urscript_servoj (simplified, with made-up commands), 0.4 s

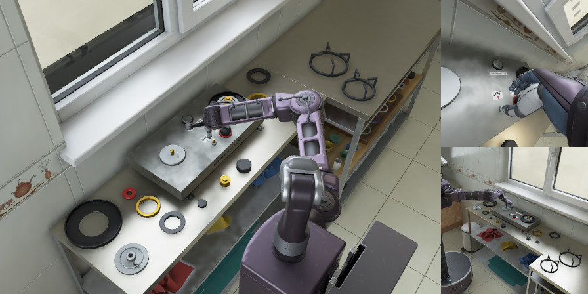R joints 103 59 -116 96 52 -73 95, 556 -368 131, 6 -5 -100, 67 -74 7, 30, tips 13 17 105, 20 60 105, 5 60 105, -8 34 56, -18 33 50. Torso joints 620. Base. Camera -134 456 1232, 41 -53 -74, -79 -62 0
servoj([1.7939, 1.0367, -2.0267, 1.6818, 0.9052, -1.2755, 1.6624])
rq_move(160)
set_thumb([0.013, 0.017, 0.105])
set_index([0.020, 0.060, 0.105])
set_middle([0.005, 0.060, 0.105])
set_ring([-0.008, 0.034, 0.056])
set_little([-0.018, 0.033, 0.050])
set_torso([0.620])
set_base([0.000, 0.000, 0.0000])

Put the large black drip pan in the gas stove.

servoj([1.8070, 0.8411, -2.0847, 1.8725, 0.7771, -1.3132, 1.8369])
rq_move(202)
set_thumb([0.013, 0.027, 0.104])
set_index([0.020, 0.053, 0.105])
set_middle([0.005, 0.053, 0.105])
set_ring([-0.008, 0.034, 0.055])
set_base([0.000, 0.000, -0.0001])
